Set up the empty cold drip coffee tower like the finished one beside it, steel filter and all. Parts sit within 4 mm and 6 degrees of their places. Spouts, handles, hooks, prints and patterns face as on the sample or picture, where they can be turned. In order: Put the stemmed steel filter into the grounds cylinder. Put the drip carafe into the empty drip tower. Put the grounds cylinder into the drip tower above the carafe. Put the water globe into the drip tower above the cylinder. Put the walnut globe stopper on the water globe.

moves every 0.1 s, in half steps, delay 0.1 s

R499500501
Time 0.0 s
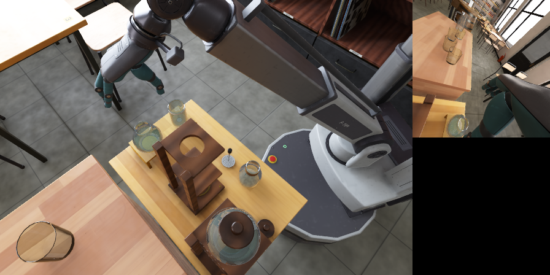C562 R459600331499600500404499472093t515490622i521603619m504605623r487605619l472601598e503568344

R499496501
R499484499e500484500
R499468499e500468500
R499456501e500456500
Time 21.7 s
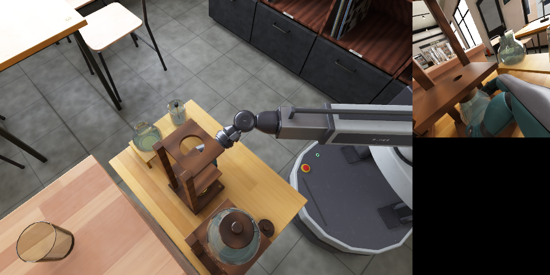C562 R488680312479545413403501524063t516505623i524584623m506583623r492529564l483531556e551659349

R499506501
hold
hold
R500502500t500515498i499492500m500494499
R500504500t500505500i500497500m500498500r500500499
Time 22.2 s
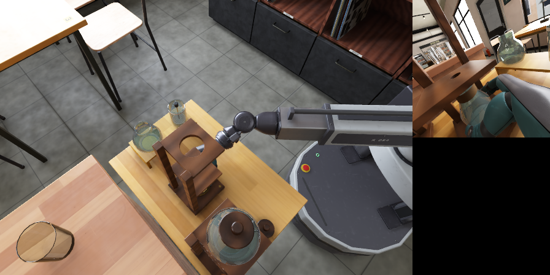C562 R488680312479545413403501524063t516505623i524584623m506583623r492529564l483531556e551660349

Rt500499500i500501500m500501500r500500501
Rr499500500
Rt500499500r500500499
Rt500499500i500501500m500501500r500500499
Rt500497500i500503500m500503500
R500500503t500495499i500507499m500508500r500500503l500499504
R504494520t499494499i500509498m500511500l500500505
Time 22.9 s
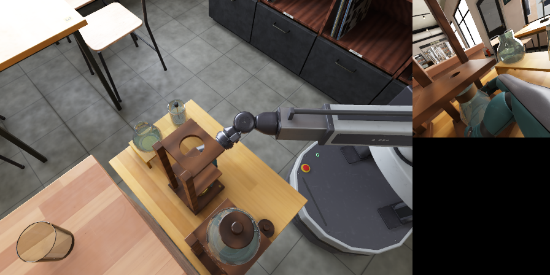C562 R488681312479545413403501524070t516502623i524588623m506586623r492529564l483531556e551660349

R508488539m500510499r499501508l500500506
R512484556t499499500i500504499m500505500l500500506
R513482563m500502500l500501508
R520480577499502501500r500501503
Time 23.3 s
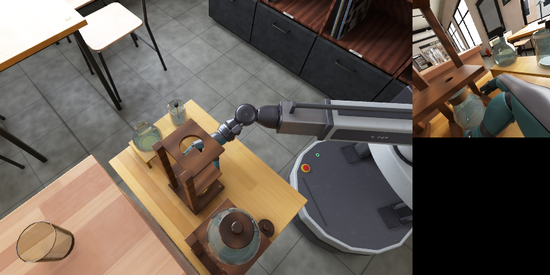C562 R490679320479545413403501524085t515496622i524596621m506597623r492529572l482531563e553659355

R523476588497502500500r500501503l500502505
R524474596497502500500r500501503l500501502
R523476601497502500500r500501502l500501502
R520476601496502502500
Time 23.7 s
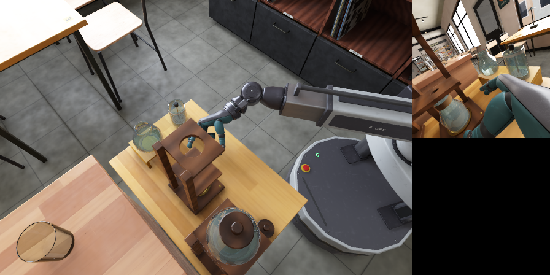C562 R495673339477544413403501525085t515497622i524597621m506598623r492531577l482532569e558655370

R516478600496502502500l500500502
R508484596497502500500
R495488592497502500500
R480490579
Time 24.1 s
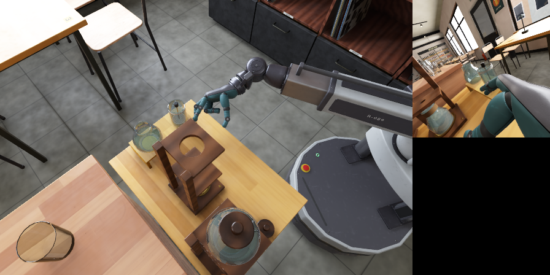C562 R499668361476541412404501527085t515497622i524597621m506598623r492531578l481532570e561652389

R468494563499500501500
R453496549496500502500
R441496533
R429496517499498501500
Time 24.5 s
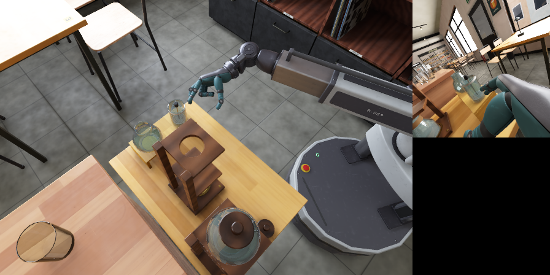C562 R493667376475539411404500527085t515497622i524597621m506598623r492531578l481532571e554651403

R424496502499496501500
R434496492
R453496490500498500500
R476498494
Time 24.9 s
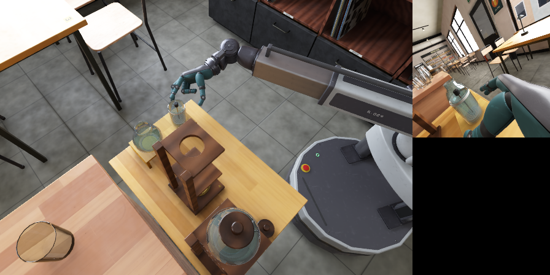C562 R476665378477538410403500524085t515497622i524597621m506598623r492531578l481532571e536651406

hold
R500500497
hold
hold
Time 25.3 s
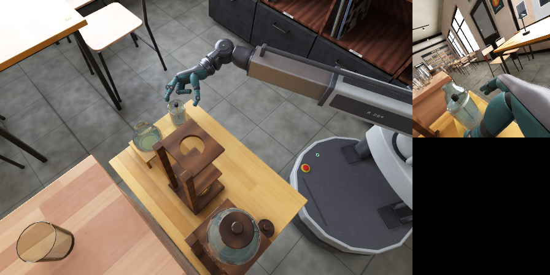C562 R474665377478538410403500524085t515497622i524597621m506598623r492531578l481532571e535651406

hold
R496504486t500503500i500497501m500497500
R493508472t500506500i500495501m500495500
R491508465t500504500m500495500
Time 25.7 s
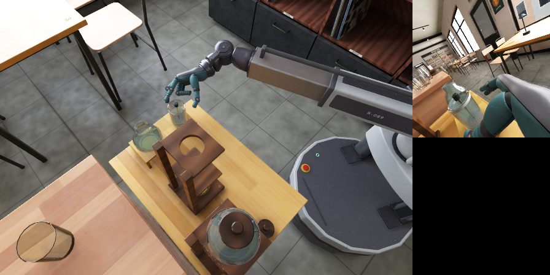C562 R474666375478538410403500524082t515499622i524595622m506596623r492531578l481532571e535651405

R490508467t500504500i500496501m500495500
R491508471t500504500i500496501m500495500
R493508475
R496504486i500499500m500499500
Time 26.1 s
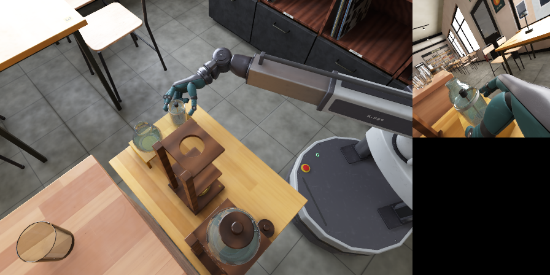C562 R472667368478538410403500524070t515504622i524589623m506590623r492531578l481532571e534653399

Rt500503500i499498500m500498500l501500499
Rt500499500i500501500m500499500l501500500
R499500499t500501500i500501500
Ri500501500m500501500
Rt500501500
Rt500502500i500497500m500496500
Rt500506500i500494500m500492500
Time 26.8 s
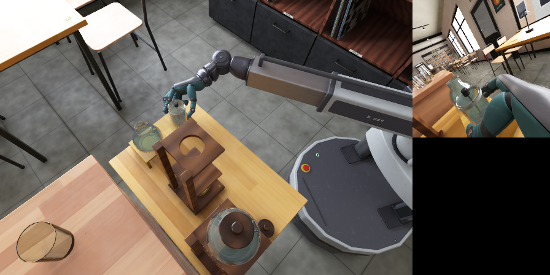C562 R472668367478538410403500524067t515507622i524589623m506589623r492531578l482532570e533653397

Rt500509500i500491500m500490500
Rt500510500i500490500m500495500
Rt500497500i500495500m500495500
Rt500496500i500501500m500499500
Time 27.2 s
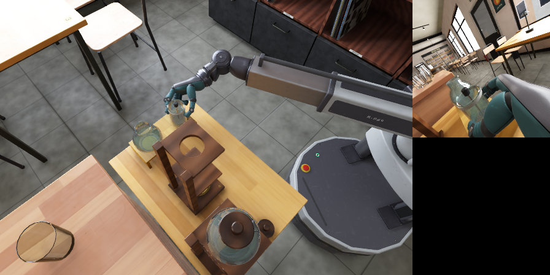C562 R472668367478538410403500524052t515513622i524580623m506580623r492531578l482532570e533653397

Rt500506499i500497500m500496499r500499499l501500499
Rt501516498i499493500m500492498r500499496l501499497
Rt501521496i499490499m500489497l502499496
Ri499490499r500499496l502499496
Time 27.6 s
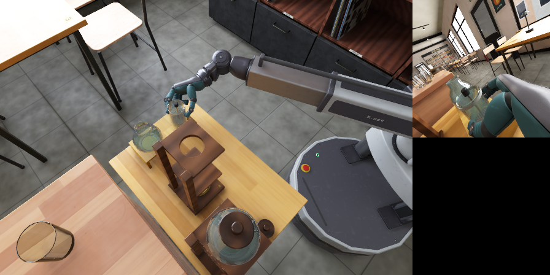C562 R472668367478538410403500524050t515513622i524578623m506578623r492531576l482531568e533653397

R500496500t501521496i499487499m499486497r500499496l502500496
R500486500r500499496l501499496
R499474499r500499496l501499496
R499464499t502522495r500499496l501500496
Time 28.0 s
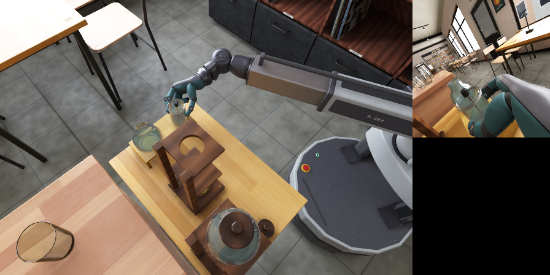C562 R472666367478538410403500524049t514513622i523577623m506577623r492529572l483530563e533652397

R500460500r500499496
R500464500r500499496
R499476499r500499496l500500498
hold
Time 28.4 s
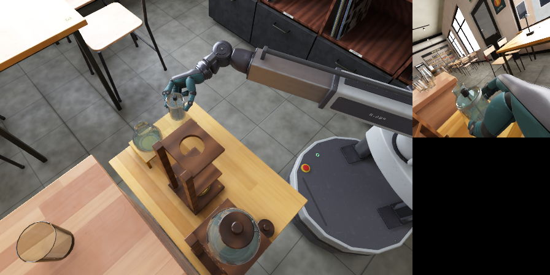C562 R472658367478538410403500524049t515513622i523577623m506577623r492528568l484530559e533645397

R500498500
Rr499501498l500501499
hold
R505494491
R514486478r500501498
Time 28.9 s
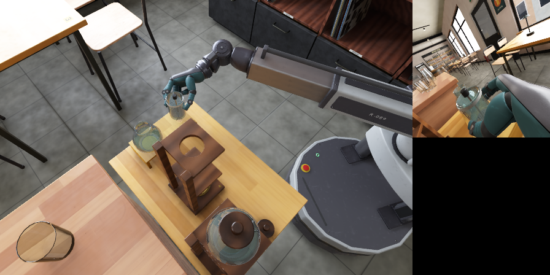C562 R472657367478538410403500524049t515513622i523577623m506577623r492528565l483531556e533644397

R526476465
R537466453
R545458441
R550454435
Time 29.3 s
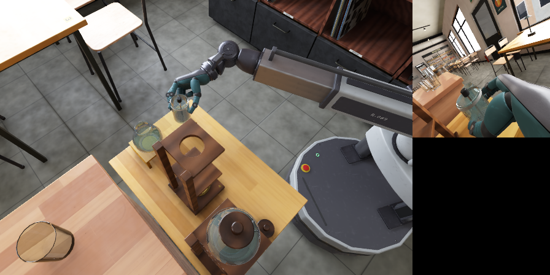C562 R477653360478538410403500524049t515513622i523577623m506577623r492529564l483531556e539640391

R550454432
R547456432
R539462433
R528470439
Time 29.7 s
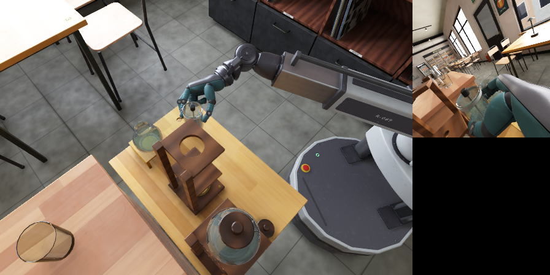C562 R488643345477538410403500525049t515513622i523577623m506577623r492529564l483531556e550632377

R512480444
R501490448
R494496447
R489498440
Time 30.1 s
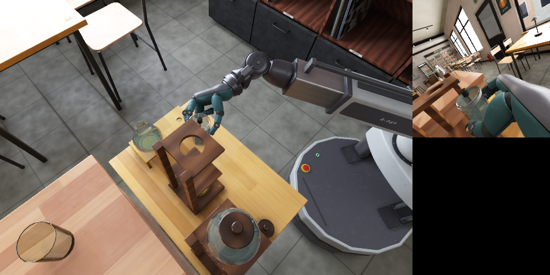C562 R492638332478538410403500524049t515513622i523577623m506577623r492529564l483531556e554628366

R488500436
R487500437
R488500444
R492500458
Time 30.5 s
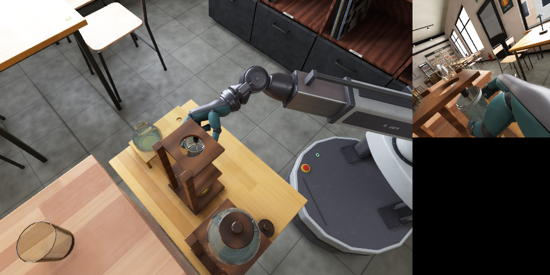C562 R490638318478538410403500524049t515513622i523577623m506577623r492529564l483531556e552628355

R496500475
R498500490
hold
hold
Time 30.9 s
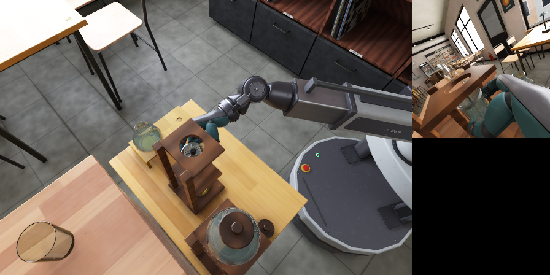C562 R489638312478538410403500524049t515513622i523577623m506577623r492529564l483531556e551628350

hold
R499502501
R499506501
R499514501
R499522501
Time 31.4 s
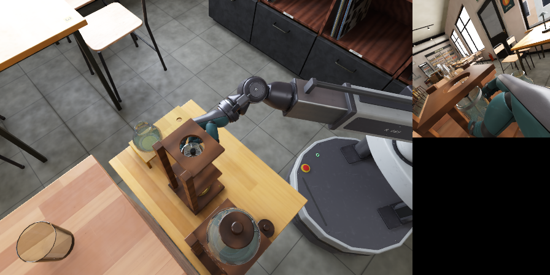C562 R488639312478538410403500524049t515513622i523577623m506577623r492529564l483531556e551629350

R500530500
R500534500
R499528499
R499522499
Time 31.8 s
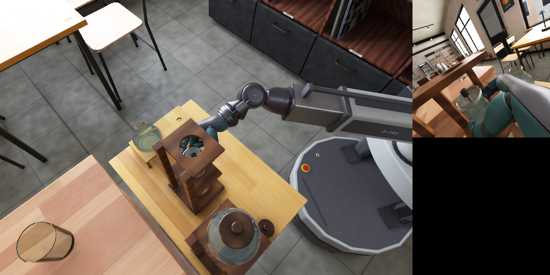C562 R488646312478538410403500524049t515513622i523577623m506577623r492529564l483531556e551635350

R500510500
hold
R499500501
hold
hold
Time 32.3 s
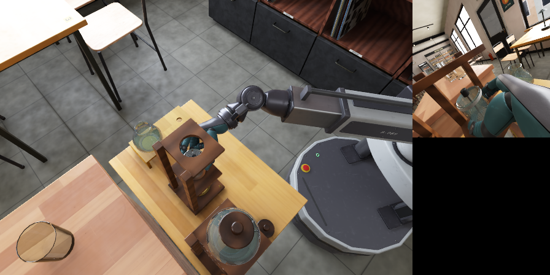C562 R488648312478538410403500524049t515513622i523577623m506577623r492529564l483531556e551636350

hold
R499502499t501511499i500494500m500494499
Rt501500500i501500500m500499500r500500501
Rt500499500i500501500m500501500r500500499
R499502501r500500499
Rt499500500i499501500m500501500
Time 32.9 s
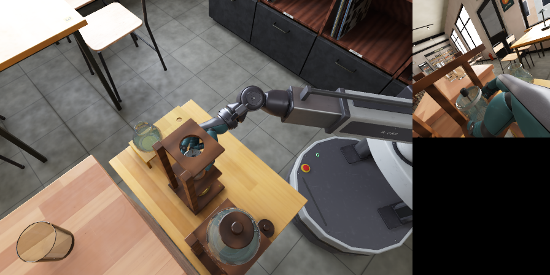C562 R488648312478538410403500524052t515511623i524579623m506579623r492529565l483531556e551636350

Rt499499500m500501500
Rt499495500i500505500m500505500r500500501l500500501
R500500503t499492499i500510499m500508500r500500505l500500502
R504494520t500492499i500511499m500510500r499501510l499500507
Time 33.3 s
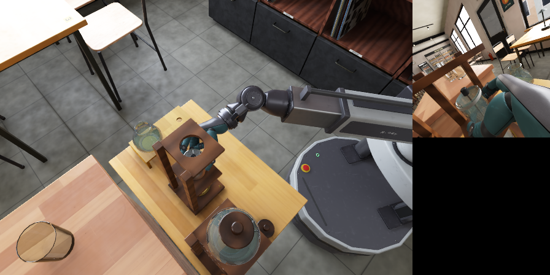C562 R488648312478538410403500524056t515509623i523581623m506581623r492529565l483531556e551637350

R508488536t500494500i500509499m500509500l500501510
R510486546t501498500r499502507l500501507
R504488549t500501500i500501500r500502504l500501506
R488490546505500497500t500501500r500501503l500501502
